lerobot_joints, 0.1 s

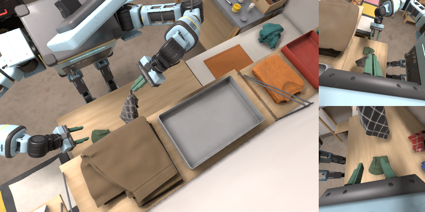R joints 101 70 -83 117 124 -53 -58, 426 -192 965, -1 77 -64, 100 0 -1, 50. L joints 148 46 -93 103 140 -65 -33, 446 83 1234, 0 -71 -70, -100 0 0, 1. Torso joints 421. Base. Camera 761 -93 1988, -25 27 -93, 53 84 10
{"right_j1.pos": 100.9, "right_j2.pos": 70.1, "right_j3.pos": -83.3, "right_j4.pos": 117.2, "right_j5.pos": 123.8, "right_j6.pos": -53.5, "right_j7.pos": -58.3, "right_grip.pos": 46, "left_j1.pos": 147.8, "left_j2.pos": 46.1, "left_j3.pos": -93.2, "left_j4.pos": 102.5, "left_j5.pos": 140.5, "left_j6.pos": -65.5, "left_j7.pos": -32.8, "left_grip.pos": 1, "t1.pos": 421.3, "forward.pos": 0.0, "left.pos": 0.0, "turn_left.pos": 0.0}

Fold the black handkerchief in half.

{"right_j1.pos": 100.9, "right_j2.pos": 70.0, "right_j3.pos": -83.3, "right_j4.pos": 117.1, "right_j5.pos": 123.7, "right_j6.pos": -53.5, "right_j7.pos": -58.2, "right_grip.pos": 46, "left_j1.pos": 147.7, "left_j2.pos": 46.2, "left_j3.pos": -93.2, "left_j4.pos": 102.5, "left_j5.pos": 140.5, "left_j6.pos": -65.5, "left_j7.pos": -32.8, "left_grip.pos": 1, "t1.pos": 421.3, "forward.pos": -10.0, "left.pos": 23.0, "turn_left.pos": 0.0}
